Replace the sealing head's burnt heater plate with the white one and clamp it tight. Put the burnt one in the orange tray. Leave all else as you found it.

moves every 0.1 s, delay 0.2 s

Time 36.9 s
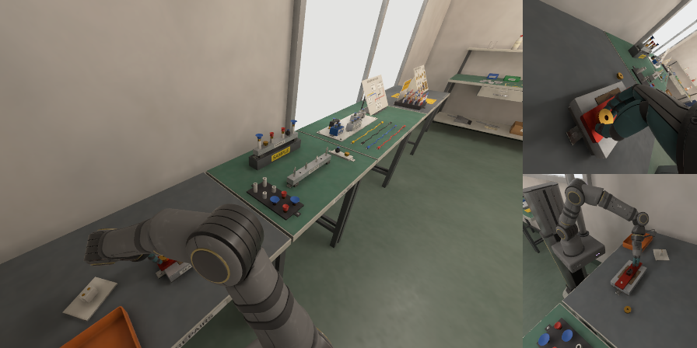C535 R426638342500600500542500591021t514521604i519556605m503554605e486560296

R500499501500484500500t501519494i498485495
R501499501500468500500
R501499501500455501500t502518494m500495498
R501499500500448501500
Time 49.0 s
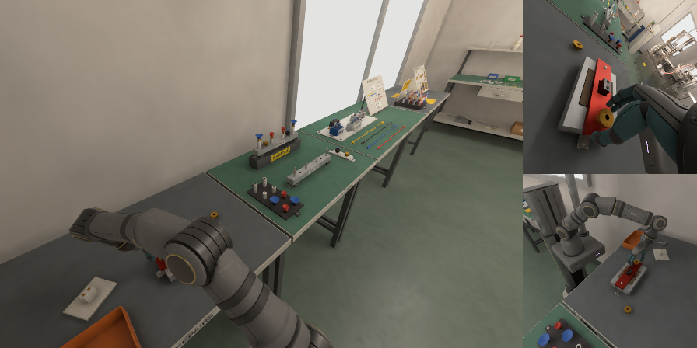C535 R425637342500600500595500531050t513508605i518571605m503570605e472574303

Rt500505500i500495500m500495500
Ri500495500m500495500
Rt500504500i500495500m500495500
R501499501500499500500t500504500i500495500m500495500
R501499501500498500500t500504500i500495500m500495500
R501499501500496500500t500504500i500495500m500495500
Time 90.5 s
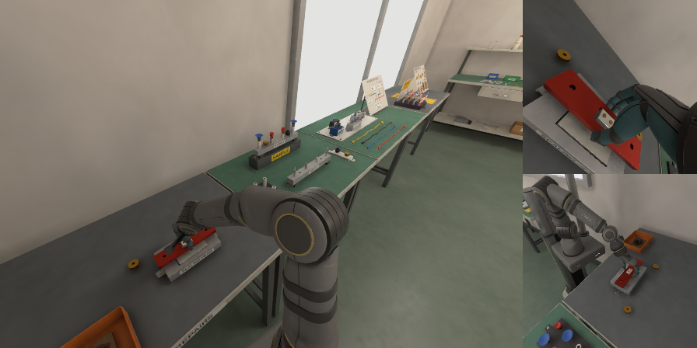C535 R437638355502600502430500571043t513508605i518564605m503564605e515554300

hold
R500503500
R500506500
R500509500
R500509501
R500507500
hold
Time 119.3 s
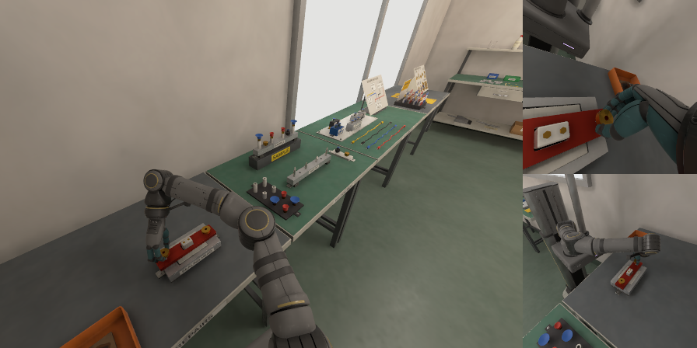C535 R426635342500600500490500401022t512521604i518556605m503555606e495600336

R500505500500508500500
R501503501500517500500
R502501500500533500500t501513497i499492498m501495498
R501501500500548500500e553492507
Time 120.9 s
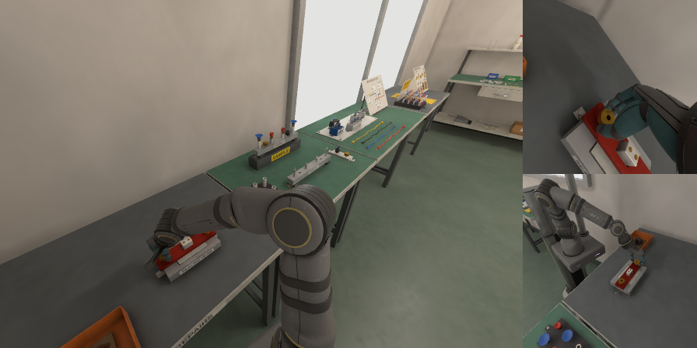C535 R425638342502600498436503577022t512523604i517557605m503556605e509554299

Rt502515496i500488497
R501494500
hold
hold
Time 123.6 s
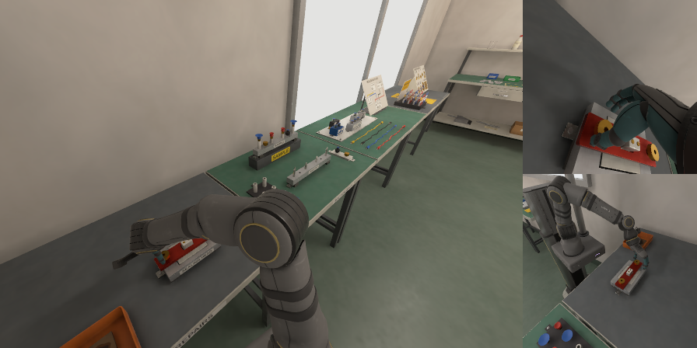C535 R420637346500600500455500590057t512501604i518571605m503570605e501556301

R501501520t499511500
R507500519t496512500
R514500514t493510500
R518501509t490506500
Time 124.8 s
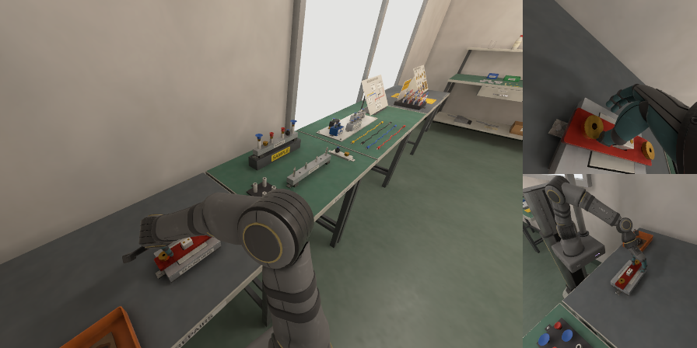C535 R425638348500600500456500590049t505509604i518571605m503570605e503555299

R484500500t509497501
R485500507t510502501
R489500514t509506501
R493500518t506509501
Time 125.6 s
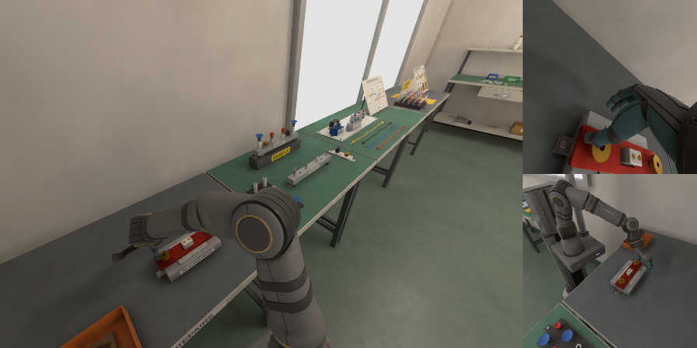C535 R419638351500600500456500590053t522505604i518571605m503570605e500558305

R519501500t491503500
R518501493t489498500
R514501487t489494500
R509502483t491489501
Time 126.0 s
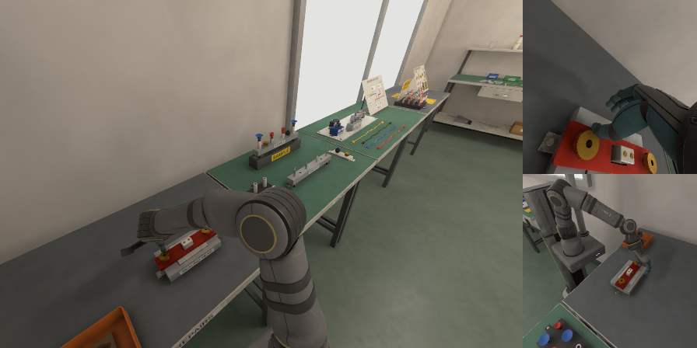C535 R424638352500600500457500590038t514520603i518571605m503570605e503557303

R501501482t496486501
R496500482t500487501
R498499480t503489500
R502498479t506493500
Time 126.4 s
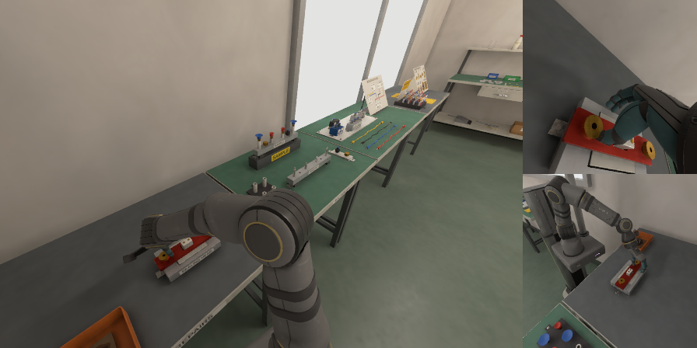C535 R425638348500600500456500590049t505509604i518571605m503570605e503555299

R505498484t507496500
Rt504503500
hold
Rt501505501
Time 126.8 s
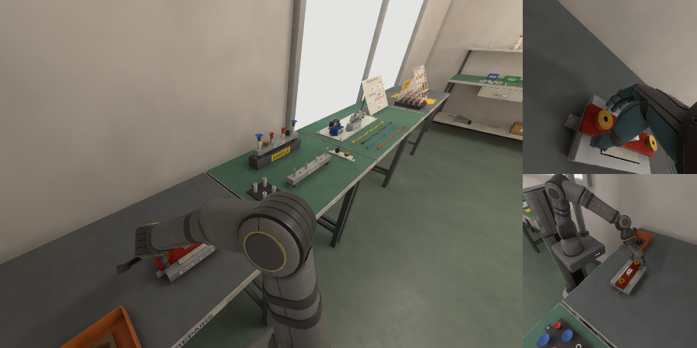C535 R425638342500600500456500590054t512504604i518571605m503570605e504554295

R501500500
Rt501502500
hold
hold
hold
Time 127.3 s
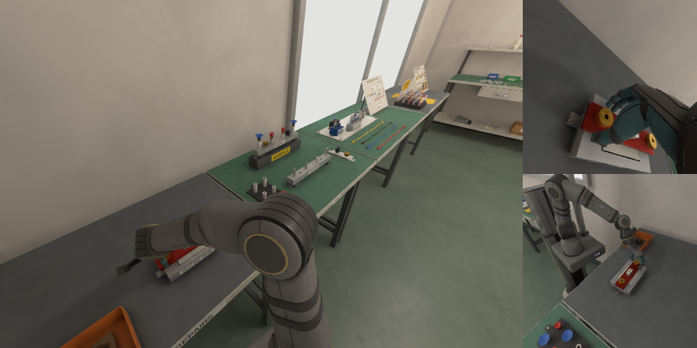C535 R426638342500600500456500590050t513509604i518571605m503570605e504553295

hold
R497500506
R494501511
R488501513
R485501510
R484500509
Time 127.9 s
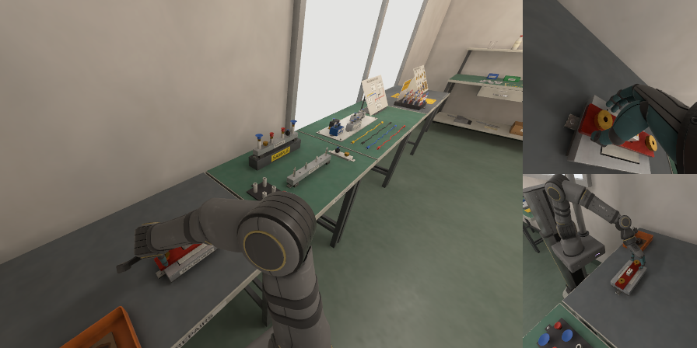C535 R424638344500600500456500590050t513508604i518571605m503570605e503554298

R485500512
R488500515e495510518
R493500518t500507501
R499500519t498509501
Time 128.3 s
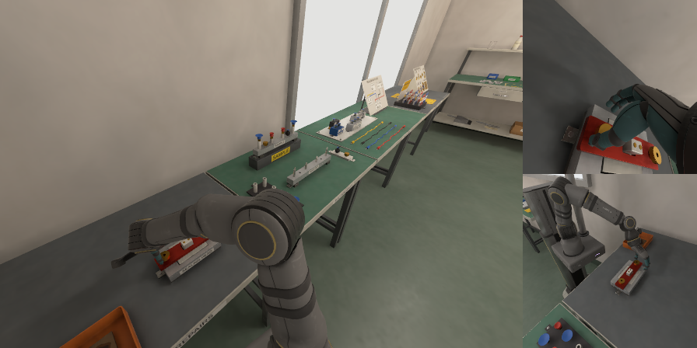C535 R419638347500600500456500590057t515502604i518571605m503570605e500557303

R505500519t496510501
R511500516t493509500
R515500512t490507499
R518501504t490502499
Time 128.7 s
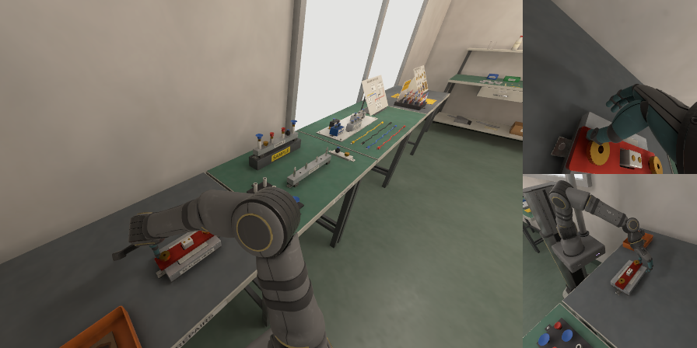C535 R419638352500600500457500590047t519511605i518571605m503570605e501559306

R518500497t492498499
R515500490t494495500
R511500487t497493500
R505500484t500493500
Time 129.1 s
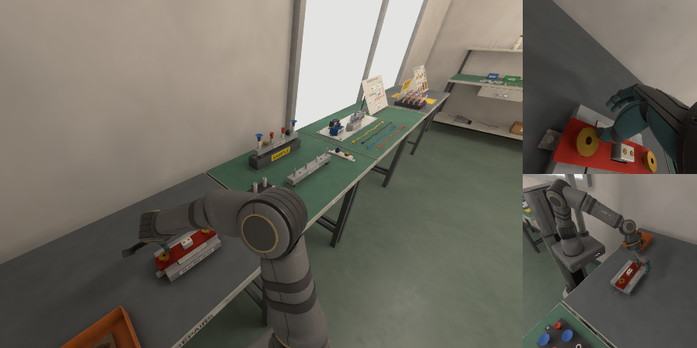C535 R424638352500600500456500590043t508515604i518571605m503570605e503557303

R500500483t502491500
R494500485t504492500
R489500489t506495500
R486500495t508497501
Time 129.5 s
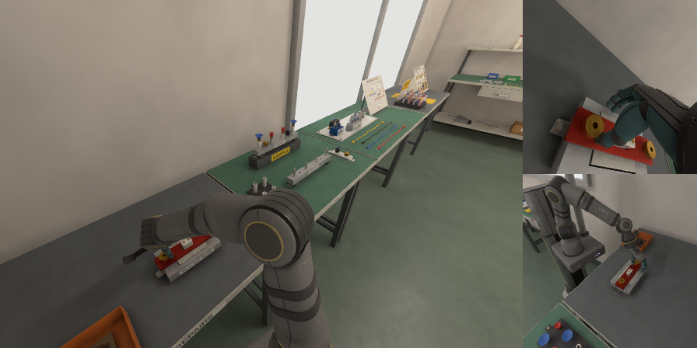C535 R425638347500600500456500590051t506508604i518571605m503570605e503555300

R484500501t509499501
R485500507t509502501
R487500512t507506501
R492500516t504508501
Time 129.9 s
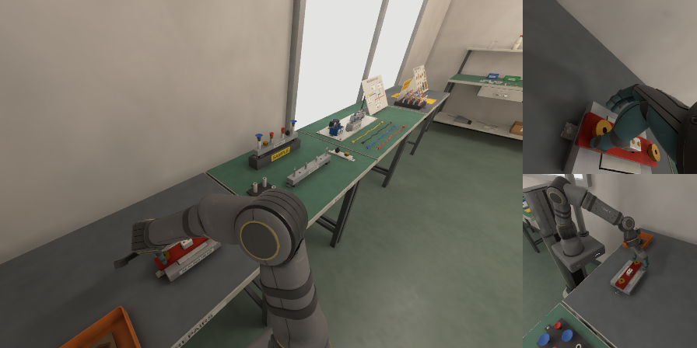C535 R420638346500600500456500590058t513500604i518571605m503570605e501557302

R498500519t501510500
R504500518t499511500
R510500516t496510500
R515500511t493508500
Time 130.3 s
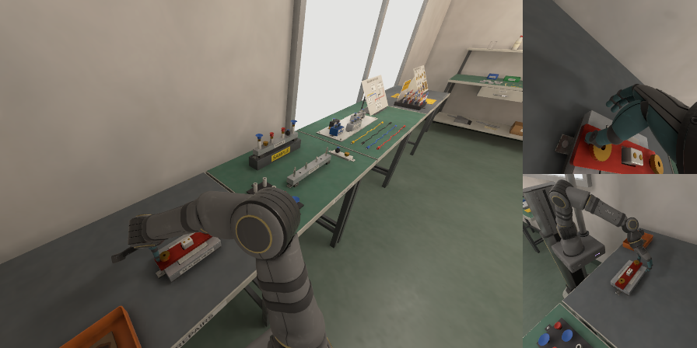C535 R419638351500600500456500590052t521506604i518571605m503570605e500559305

R518501505t491504500
R521501499t489499500
R523501494t490495500
R519500486t493491500
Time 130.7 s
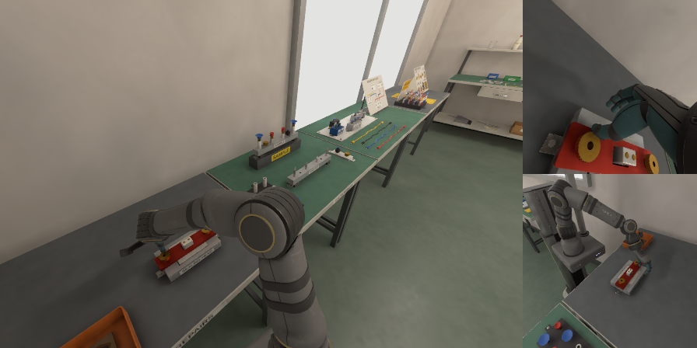C535 R423638353500600500457500590040t515518604i518571605m503570605e502557304

R512500480t496490500
R502499474t501494500
R495498473t503497500
R494498479t504499501
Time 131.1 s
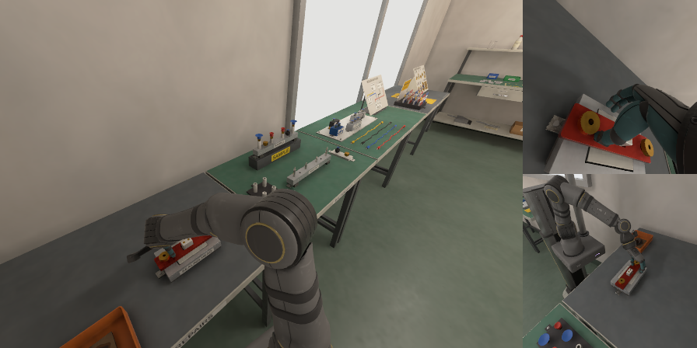C535 R427638348500600500456500590049t509509604i518571605m503570605e504554298

Rt503500500
R499499495
hold
hold
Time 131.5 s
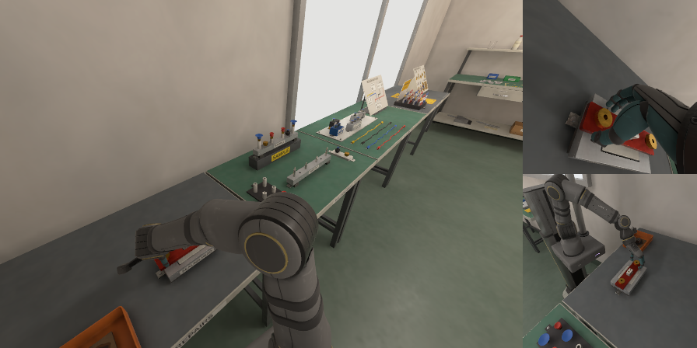C535 R426638342500600500456500590050t513508604i518571605m503570605e504553295

hold
hold
R500500501499479500500t500506500i500495500m500495500e511500504
R500502501499457500500
R501502501499440500500m500495500e540513540
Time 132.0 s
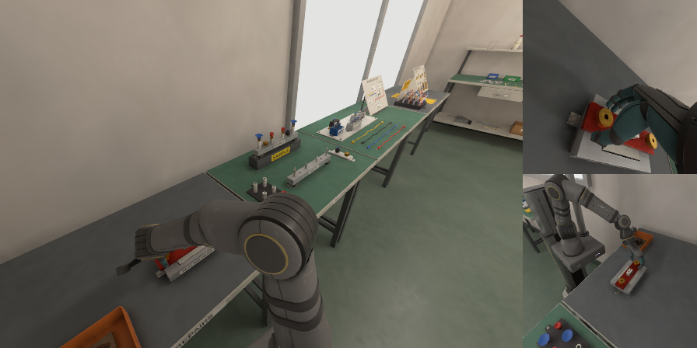C535 R426638342500600500456500590050t513508604i518571605m503570605e504553295

R501500501500432501500t500501500i500499500m500499500
R500498501500430502500t500506500i499496500m501498500
R499496501500429503500t500512499i499491499m501498500
R500496502499429503500t501516497i500487498m501496499
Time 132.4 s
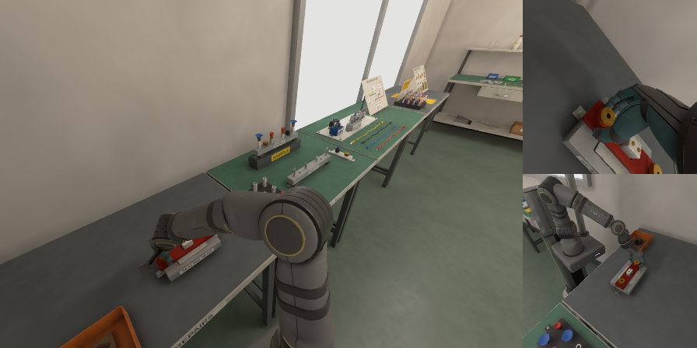C535 R426639342503600499413503549040t513514604i518568606m503564604e518560311

R501497500499428502500
R501499501499428502500t499492501i501503501m500502501
R500500501499428501500t498490501
R500501500499428501500t497489501i500505501e445549521
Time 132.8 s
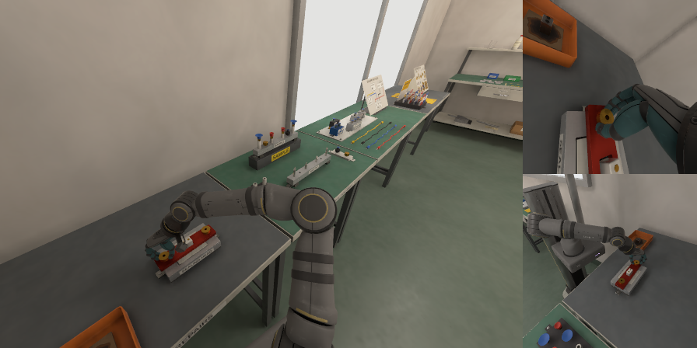C535 R425638342501600501403501477024t515523603i517559605m504560604e524586333

R500501499499428500500t499496500i500502500
R500501499499428500500t500501500
R500501499499432500500t500502500i500499500
R500500499499450500500
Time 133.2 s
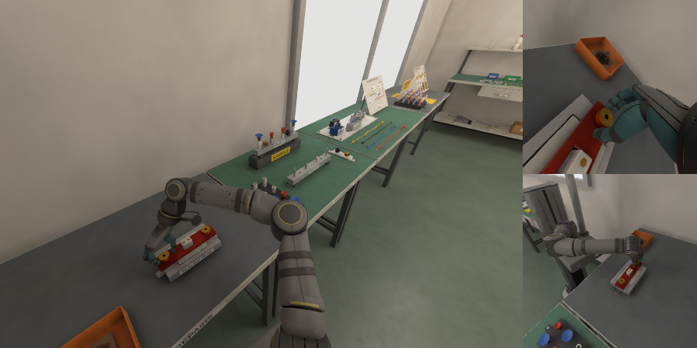C535 R425638342500600501446500416039t512513605i518564606m504564605e507599338

hold
R501499499500487499500
hold
hold
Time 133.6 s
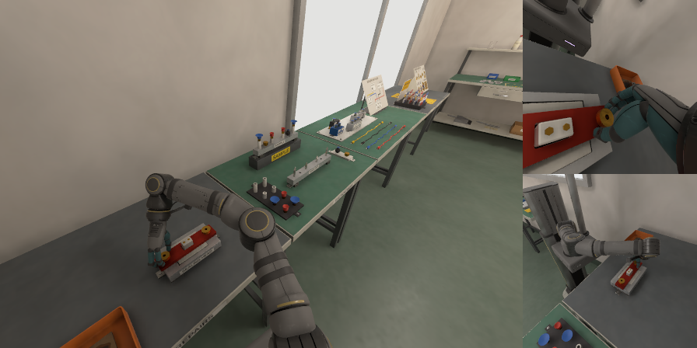C535 R425638342499600499495499400037t513515605i518563606m504564605e494601335

hold
R500500500500502500500t500503500i500496500m500497500
R500500500500503500500t500505500i500494500m500495500
R501500500500505500500t500505500i500493500m500495500
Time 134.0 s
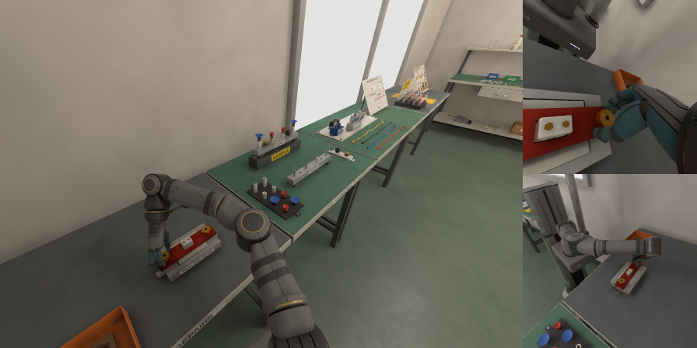C535 R426638342500600499497499400036t513515605i518563606m504564605e493601335

R501499500500505500500t500505500i500493500m500495500
R501499500500507500500t500504500i500498500m500495500
R501499501500509500500t500499500i500499499m500495500
R500500501500518500500t501504499i500493498m500499499e519501506
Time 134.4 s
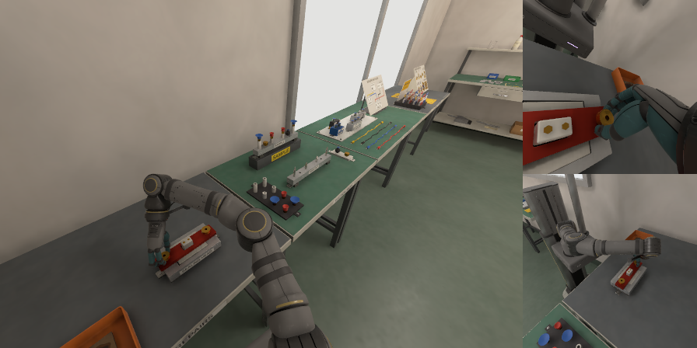C535 R426638342500600499493499400025t513520605i518557606m504558605e495601336

R501500501500528500500t501513497i499488497m500497498
R501500501500544500500t502522493i499483495m500494497
R501499501500558500500t503523492i499482494m500493497e561487505
R501499501500568500500
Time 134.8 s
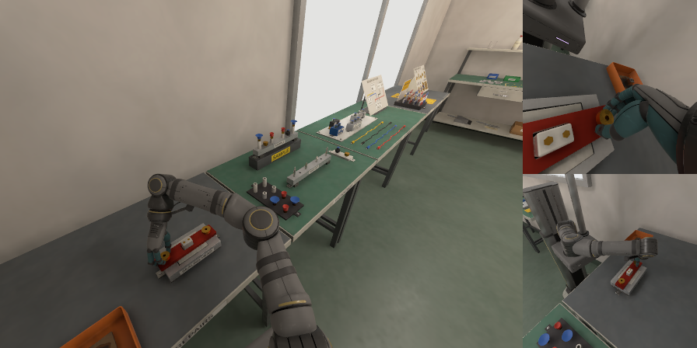C535 R426638342500600500467500405022t512522604i518556606m503556605e502600338

R501499501500573501500i499481494
R501499501500574501500t504521493e554451477
R501500500500574501500
R501500500499574501500
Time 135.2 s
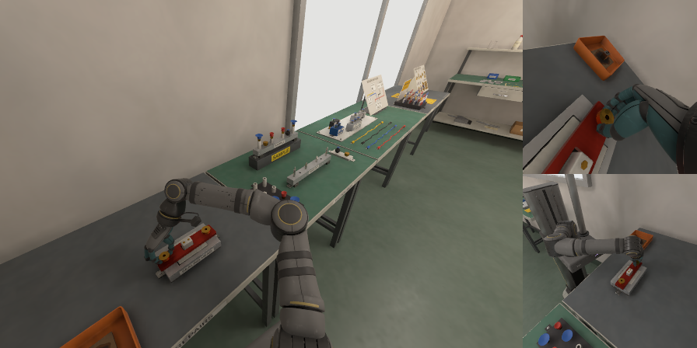C535 R425638342501600501417501444021t512523604i519556606m503556604e522591336

R501501500499574501500
R501502500500574501500
R502502500500574500500e441428401
R502500501501574501500
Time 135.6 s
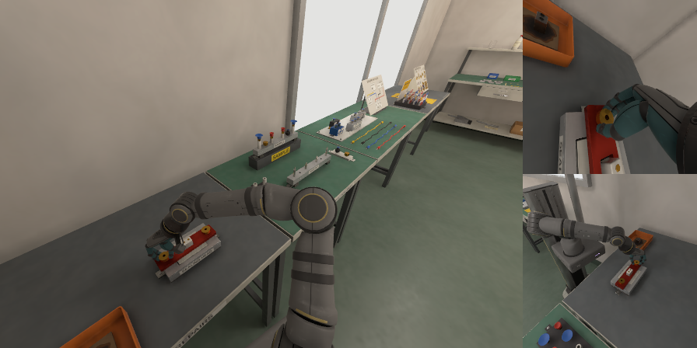C535 R425638342501600500402501519021t511522604i519556606m503555604e521565317

R502499502501575501500t507522493m501494499
R502498502502575501500
R502498502503572501500e464509505
R502499501503553500500
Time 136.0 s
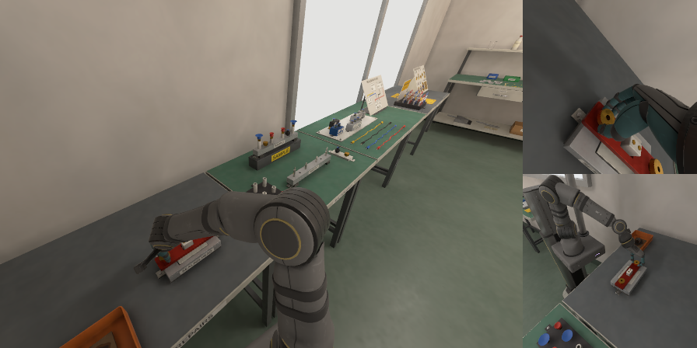C535 R425638342501600498452503588021t511522604i519556606m504555605e505554297

R501499500502532500500
hold
hold
hold
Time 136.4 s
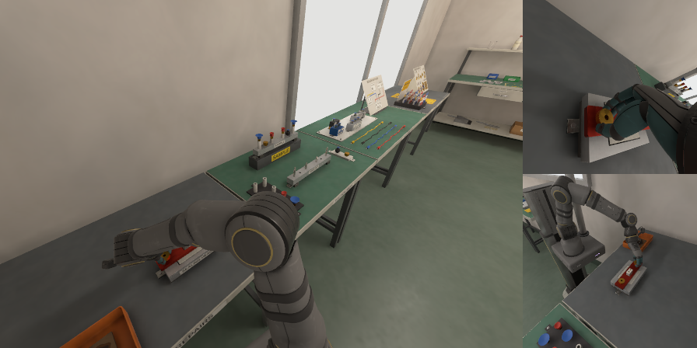C535 R426638342500600500495500600021t513522604i519555606m504555605e498556299

hold
R501500501500516500500
R501500501500533500500
R501500501500552500500
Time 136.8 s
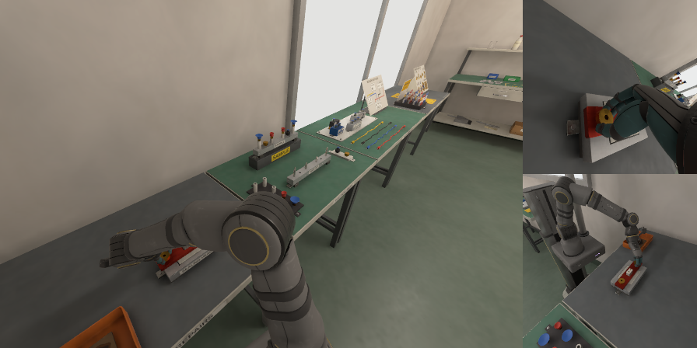C535 R425638342500600500498500600021t513522604i519555606m504555605e497557300

R501499501500561500500
R501500500500549499500
R501500500500530499500
hold
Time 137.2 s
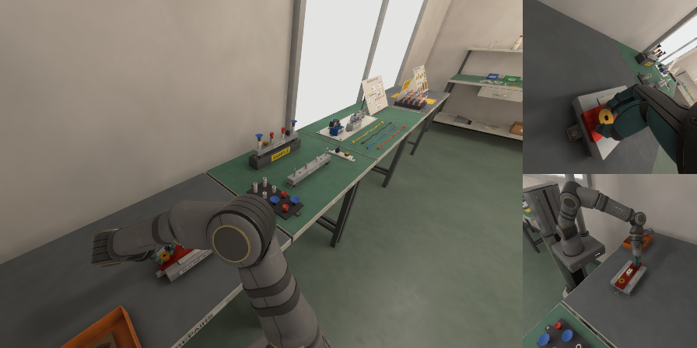C535 R426638342499600500553501585021t511521604i519555606m504554605e487564305

Rt507524492i498482493
hold
hold
R501499500500516500500e491511507
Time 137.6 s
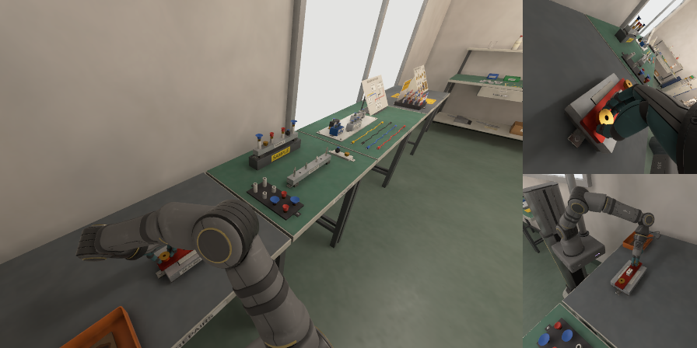C535 R426638342500600500562500578021t511521604i519555606m504554605e484566306

R501499500500534500500
R501499501500553500500t508523492
R501500501500561500500
R501500500500549500500e474528504
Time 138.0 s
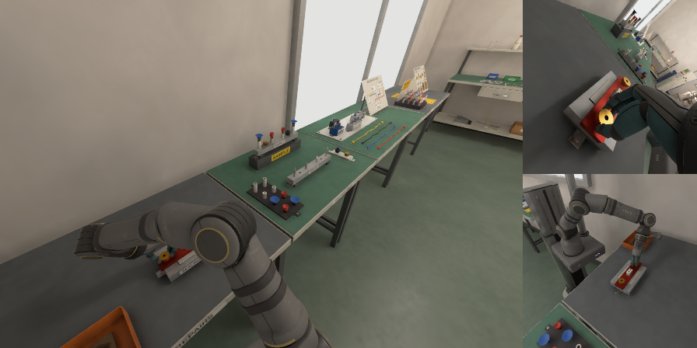C535 R426638342500600500576500565021t511521604i519554606m504555605e480570308

R501499500
Rt511524492
hold
Rt513524492
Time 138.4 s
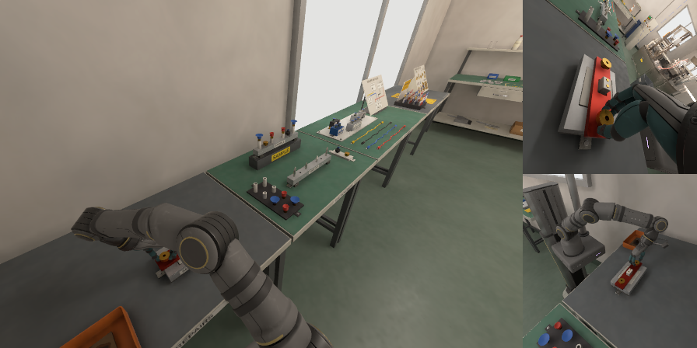C535 R426638342500600500598500522021t509521604i520554606m504555605e474577309

R501499500500501500500
hold
Rt511519494i497487495m500496498
R501499500500500500500t504506499i499495499m500499500
R501499500500498500500t500499500i500501500m500501500
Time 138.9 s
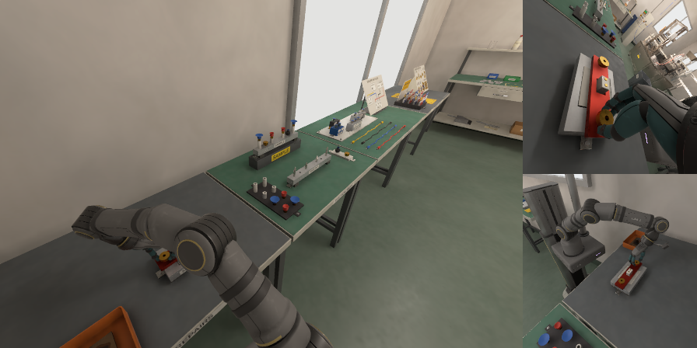C535 R426638342500600500598500521021t509521604i520554606m504555605e473577309

R501499500500493500500t500499500m500501500e501493493
R501499500500487500500t501498500i500502500m500502500
R500500500500476500500t501498500i500502500m500503500
R501500501500464500500t501495500i500507500m500506500
R501500501500450500500t502495500i499508499m500506500
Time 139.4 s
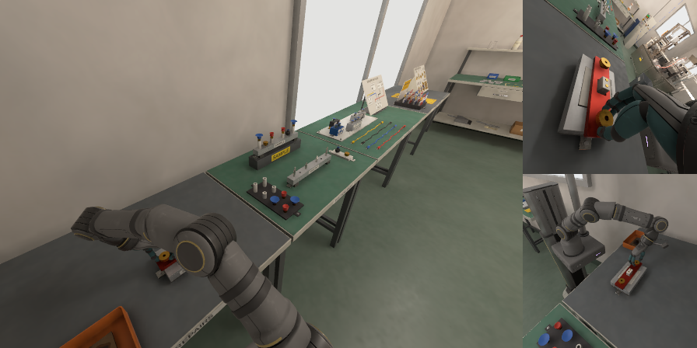C535 R426638342500600500595500532027t509518604i520557606m504558605e474575307

R501499501500438500500t503497500i498506499
R501499500500430500500i498502500
R501499500500426500500i499500500m499501500
R501499499500425500500
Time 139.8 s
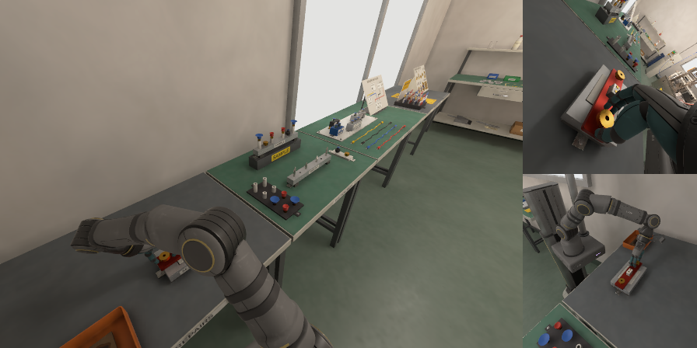C535 R425638342500600500561500580037t511514604i518564605m504563605e483564302

R501499499500424500500t501501500
R501500499500425500500
R501500499500428500500e537485484
R501499500501447501500
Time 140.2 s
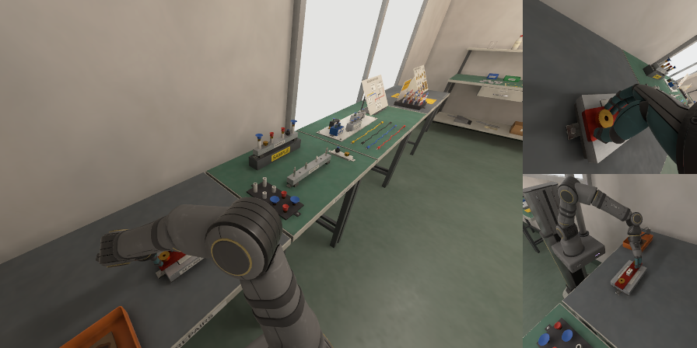C535 R425638342500600499494501600037t512515604i518564605m503564605e498554294

R500498502501469501500
hold
hold
R500500501
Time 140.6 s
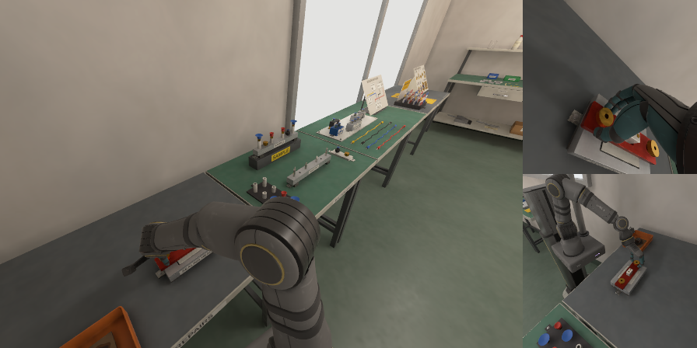C535 R426638342500600500443500582036t513515604i518564605m503564605e504552292

hold
Rt500502500i500498500m500497500
Rt500505500i500495500m500495500
R501500501500502500500m500495500
R501500501500504500500t500504500i500495500m500495500
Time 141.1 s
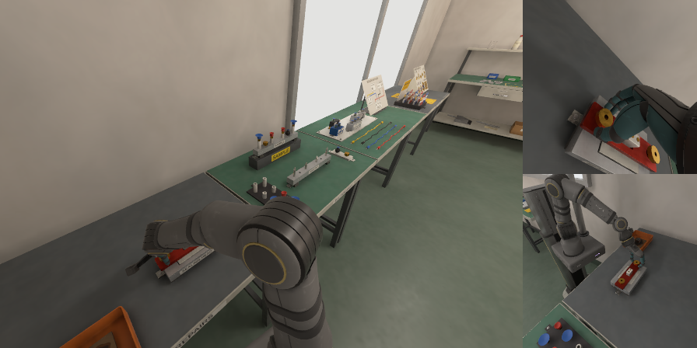C535 R425638342500600500441500581034t513516604i518563605m503562605e504552292

R500500500500505500500t500504500i500495500m500495500
R500499500500506500500i500497500m500495500
R500499500500508500500t500499500i500501500m500495500
R500500500500517501500t500501500i500498500m500499500
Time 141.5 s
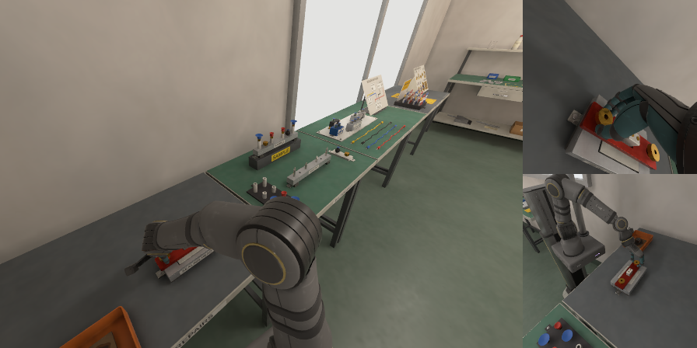C535 R426638342500600500444500583024t513520604i518558606m503556605e504552292

R501500500500527500500t501509498i499493498m500497498
R501500500500541500500t502516496i499488497m501495498
R500500501500550500500t502518495i499487496m501493497
R501500501500542500500t504520494i499486496m500492497
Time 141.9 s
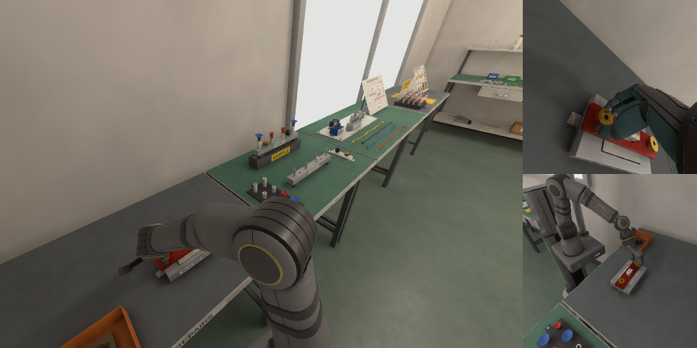C535 R425638342500600500466500594022t511522604i518557605m503555605e501553293

R501500501500527500500t507522493i499485495m500491496
R502499500t511522493i498487496
Rt513522493
Rt514522493
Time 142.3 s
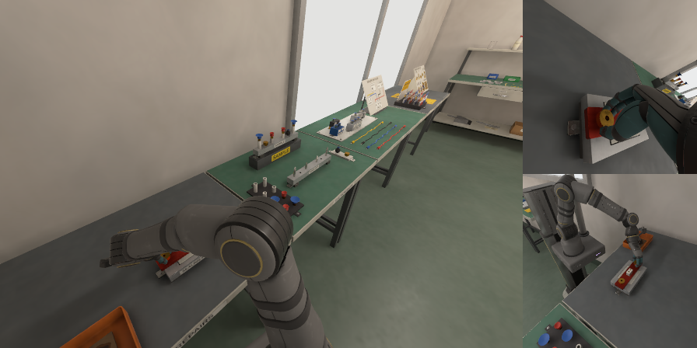C535 R425638342500600500501500600020t505523603i519554605m504556605e495556296

R502499500500501500500
Rt515522493
hold
Rt513518495i498489496m500492497
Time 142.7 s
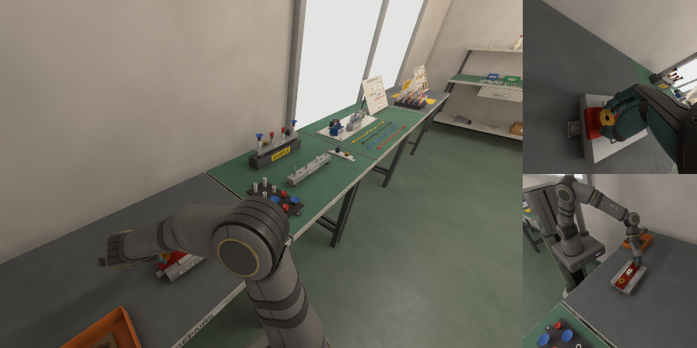C535 R425638342500600500503500600020t506523604i519555605m504556605e495556296

Rt504507499i499496499m500497499
Rt499500500i500501500m500501500
Rt499499500i500501500m500501500
Rt500498500i500501500m500502500
Rt501498500i500501500m500502500
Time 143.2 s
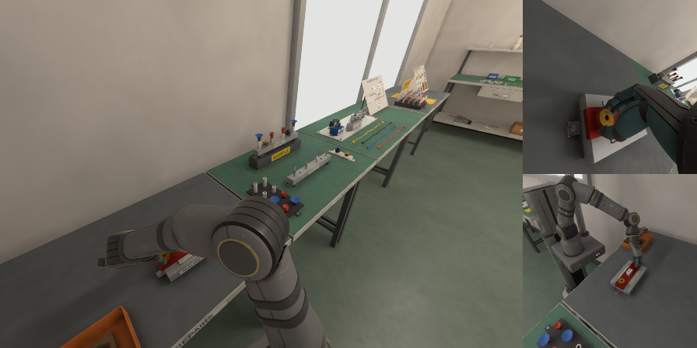C535 R425638342500600500503500600025t505520604i519558606m504558606e495556296

Rt501495500i500504500m500505500
Rt504492500i499509499m500507499
Rt505494500
R501500501t505496501i499504500m500504500
hold
